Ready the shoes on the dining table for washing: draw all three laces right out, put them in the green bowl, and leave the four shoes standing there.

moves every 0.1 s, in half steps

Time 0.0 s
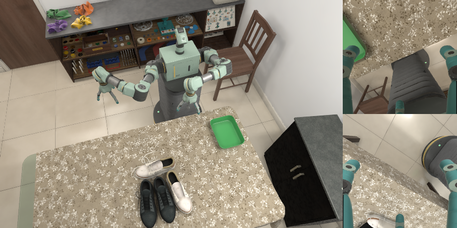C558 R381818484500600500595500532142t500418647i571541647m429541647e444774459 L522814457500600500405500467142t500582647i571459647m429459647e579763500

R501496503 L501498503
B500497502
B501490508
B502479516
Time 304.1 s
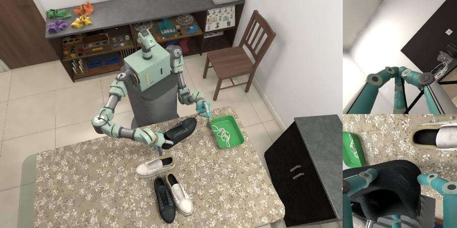C558 R480820393536590526408529527082t500448646i532524646m448521646e393770402 L545777416512455411410532471000t500504648i504495648m494496648e518858508

R504514476504480493500t499524496i491495498 L516476516
R504516474504480493500 L516476516505502497500
R504516476504480495500 L516476516505502497500
R502514475502480494500 L516476516506502496500
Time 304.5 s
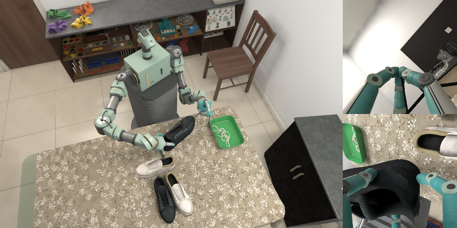C558 R482822389537587532407533517082t500447647i532522646m448520646e396772401 L547775417512457411410534471000t500505648i504495648m494496648e520856507

R500514479501482496500t499525496i492496498m537477489 L518474516508502496500
R499512483501486496500t499525496 L518474516
R496510486501490498500t499526496i492495498 L518474516508502496500
R491508489500492500500t499526496m538479489 L518476516
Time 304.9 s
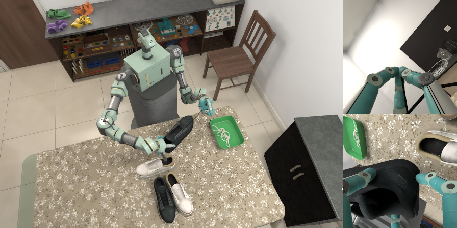C558 R483823387537586536407536511082t500446647i532521646m448519646e399773400 L549773418512459410411535472000t500505648i504495648m494496648e523855506

Rt499527496 L516476516506502496500
R487506494499498502500t499527496i492496498m538479489 L516476516
R487506496t499526496i492495498 L516474516506504496500
R485506495t499527496m538479489 L516474516508504496500
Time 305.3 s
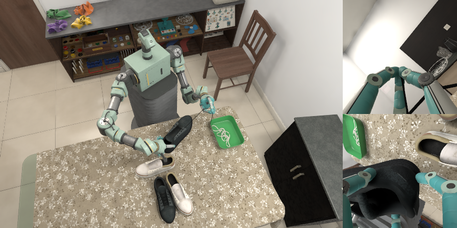C558 R482823386537585537407536509082t500446647i533520646m449519646e399773400 L551771419512460409411537472000t500505648i504495648m494496648e526853506

R485504495t499527496i492495498m538479489 L516476516
R488500498499500502500t499527495 L515480513508502496500
R488498498t499527495 L515480513506502496500
R487498500499500502500t499527495m536477489 L515478513506502494500
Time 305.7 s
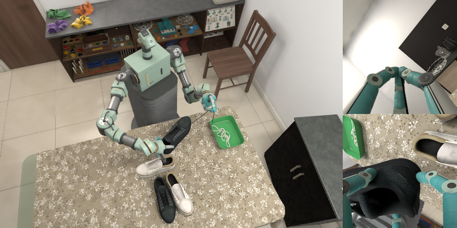C558 R481824386536586536407535509082t500447647i534520646m450521646e398773400 L553768420511463408411538474000t500504648i504495648m494496648e530851506

R485500499t499526496 L515480513506502494500
R486500498t499526496i491495498 L515478513506502494500
R488498498t499527495m535477489 L515478513506502494500
R491494501 L511482510506502494500
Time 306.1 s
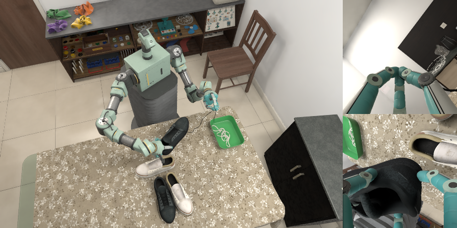C558 R479824385535587536406534509082t500448647i537520646m453524647e397773400 L555766421510465407412540476000t500504648i504495648m494496648e535849506

R493494502 L510482509506502496500
R491494501t499525495i488495498m531473489 L511484510506500496500
R491496501 L511482512
R491494501 L509482511503500497500
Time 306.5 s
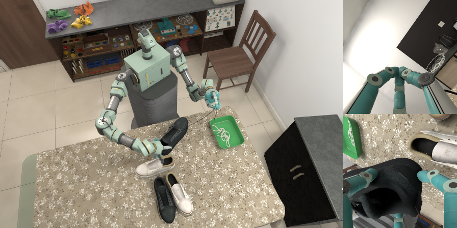C558 R477824384535587536406534509082t500449647i537520646m453524647e396773400 L557764422508468406412543477000t500504648i504495648m494496648e540846506

R491496501 L511482512503500497500
R491494501t499526495i488495498m530472490 L511482510
R491496501 L511482510
R491494501 L511482510501498498500
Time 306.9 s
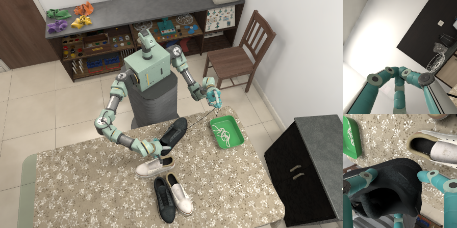C558 R476824384535587536406534509082t500449647i537521646m452524647e395773401 L558762423508469405413544478000t500504648i504495648m494496648e543844506

R491496501 L511482510
R491496501501502498500 L511482510
R491496501 L511482510501498498500
R491496501 L511482512
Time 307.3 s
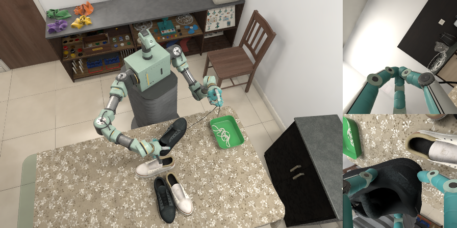C558 R475824384535587535407534510082t500449647i537521646m452524647e394774401 L560759424509469405414545477000t500504648i504495648m494496648e545842506

R491494501 L511482512503498499500
R491494501 L511482512
R491494501 L510482509503498499500
R491496501 L510482509
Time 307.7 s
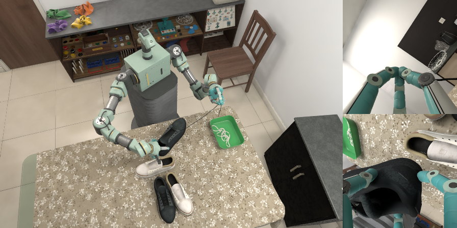C558 R474824383536587535407534510082t500449647i537521646m452524647e393774401 L562757425509470405414546477000t500504648i504495648m494496648e548840506

R491496501 L510480509501498498500
R491496501t499526495i489496498m529472490 L511480510
R489496501 L511482510501498498500
R489496501 L511482510
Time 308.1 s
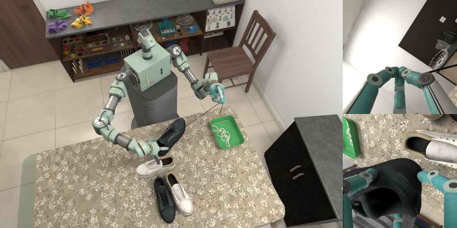C558 R472824383536587535407534510082t500449647i536521646m452523647e392774401 L563755426510470405415547476000t500504648i504495648m494496648e550837506

R489496501t499525495m529473490 L509482511501498498500
R489496501t499523496 L509480511
R489498501t499522497i490495499 L511480512501498498500
R489498501t499523496i491495499m531475490 L511478512t500472481
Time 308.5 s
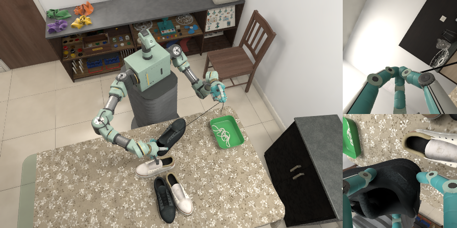C558 R471824383536586535407535510082t500447647i534520646m450520646e391774402 L564753427510471405415547476000t500505648i504496648m494496648e552836506

R487500500 L513478511501498496500
R487500500t499525496i493496499m534477489 L515478513
R485502499t499526496m535477489 L515478513
R486502498t499525496i494496499 L515478513501498498500
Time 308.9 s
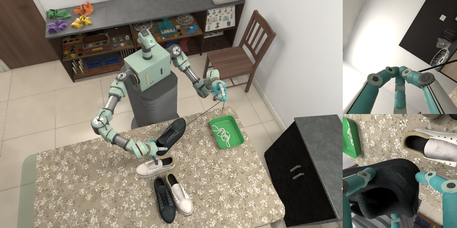C558 R470824383537586536407535511082t500445646i533519646m449518646e390774402 L565751428510472405416549477000t500505648i504496648m494497648e554833506

R486504498t499525496 L515476513501498498500
R484504497t499525497i494496499m537478489 L517476514
R484504499t499526497 L517476514501498498500
R484504499t499526497i495496499 L517474514501496498500
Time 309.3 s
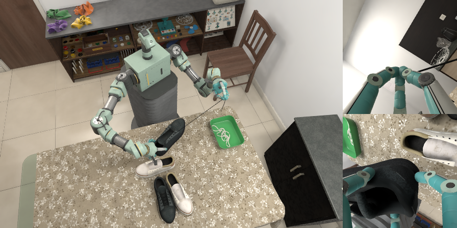C558 R469824382537586536407535511082t500444646i533518646m449517646e389774402 L567748428510473404416550477000t500505648i504496648m494497648e556831507

R484504499t499526497m537479489 L517474514
R484504497t499527496i495496498m537480489 L517474514
R482504496t499527496 L517474514501498498500
R484504497t499527496i495496498 L517474514501498496500e511482497
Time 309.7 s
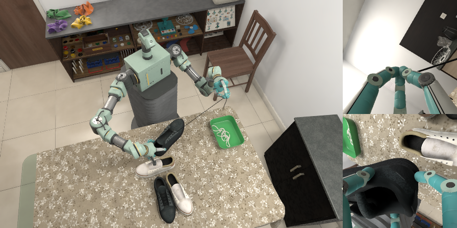C558 R468824382537586536407536511082t500444646i534517646m449517646e388774402 L568746429511473404417550476000t500506648i504496648m494497648e558828507

R484504499t499527496 L517474514e511482497
R484506499499498502500t499527497i495496499 L516474516e509482497
R482506498t499527497 L516474516499496497500e513482500
R482506496t499527497 L516474516
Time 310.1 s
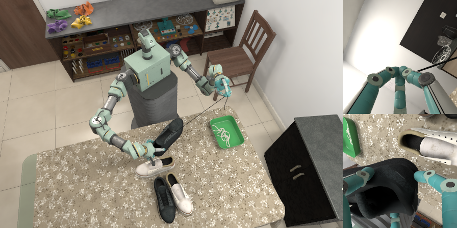C558 R466824381537586536407536511082t500443646i534516646m450517646e387774402 L569744430510474404417551477000t500506648i504496648m494497648e559826506

Rt499527497m535480490
Rt499527497i496496499
Rt499527497
Rt499527497
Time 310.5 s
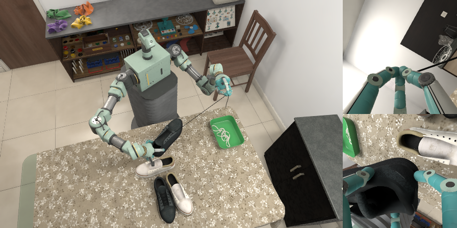C558 R465824381537586536407535511082t500443646i535516646m450517646e387775403 L570742430511474404418552476000t500506648i504496648m494497648e560825506

Rt499528497
Rt499528496
Rt499529496
Rt499529496
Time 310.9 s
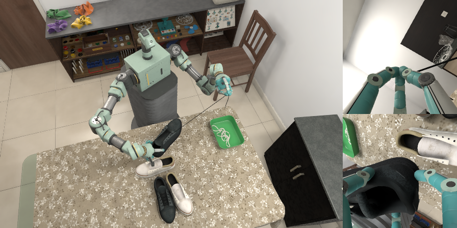C558 R465824381536586536407535511082t500444646i536516646m452519647e387775403 L570742430511474404418552476000t500506648i504496648m494497648e561824506

hold
Rt499529496m532477489
Rt499529496
R497498503t499528496
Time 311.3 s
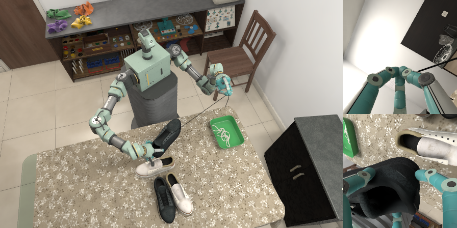C558 R465825381536586536407535511082t500445647i537516646m453520647e387775403 L571742431512473404418552476000t500505648i504496648m494497648e561824506

Rt499527496i492496499
Rt499528496
Rt499528495
R499498504501500498500
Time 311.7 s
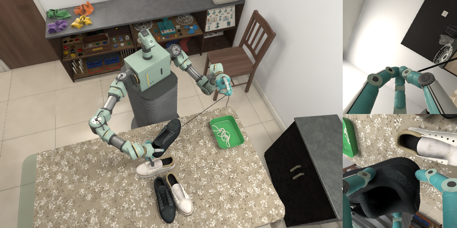C558 R464825381536586536407535510082t500445646i537517646m453521647e387775403 L571742431512473404418552476000t500505648i504496648m494497648e561824506

hold
Rt499527496i492496498
hold
hold
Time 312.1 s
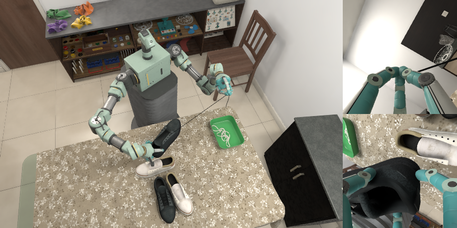C558 R464825381537586536407535511082t500446646i537517646m453521647e386775403 L571742431512473404418552475000t500505648i504496648m494497648e561824506

hold
hold
Rt499527496i491497499m530475489
Rt499527495
Rt499528495
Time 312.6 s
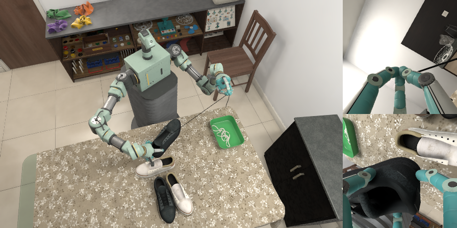C558 R464825381536586536407535511082t500446646i537517646m453521647e386775403 L571742431512473404418552475000t500505648i504496648m494497648e561824506

hold
Rt499526496m529475490
R499494504e509494497 L501494504
R499486504t499527496e509484499 L501488504e499490497
R499472504e509470499 L501474504e499476497
R499456504e509458499 L501458504e499460497
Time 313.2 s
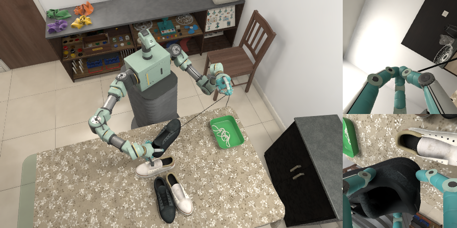C558 R464824381536586536407535511082t500446646i537517646m453521647e386773403 L571741431512473404418552475000t500505648i504496648m494497648e561823506

R499440504e509446499 L500440506e501444496
R499430504e509442497 L500430506e503434497
R499430504e509440497 L500432506e501434496
R499434504e509442497 L501436504e501438498
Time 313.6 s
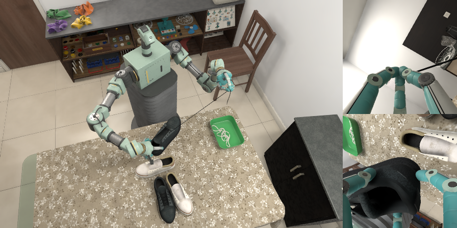C558 R464815381537586536407535511082t500446646i537518646m453521647e386765403 L571731431512473404418552475000t500505648i504496648m494497648e561814506

R499436502t499526496i491497499e509442497 L501438504e499440497
R501440504e509444497 L501440504e498442499
R501436504t499527496e509442497 L501436504e498438499
R499436504e508440496 L501436504e498438499
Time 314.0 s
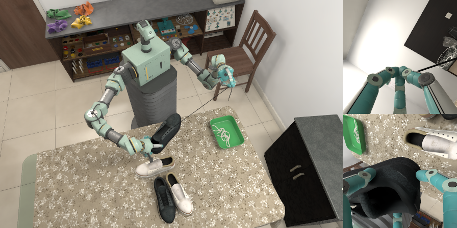C558 R464806381536586536407535511082t500446646i537518646m453521647e386756403 L571723431512473404418552475000t500505648i504496648m494497648e561805506

R499434504e508438496 L501434504e498438499
R499434504e508438496 L501436504e498438499
R499434504e509438497 L501434504e498438499
R499434504t499526496i491498499e509438497 L501436504e498438499
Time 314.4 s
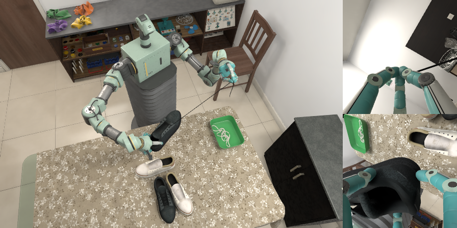C558 R464797381537586536407535511082t500446646i537518646m453522647e386746403 L571713431512473404418552475000t500505648i504496648m494497648e561796506

R499440504e509442497 L501442504e497444501
R499452504t499527496e508450496 L500454506e495456503
Re508468496 Le495472503
hold
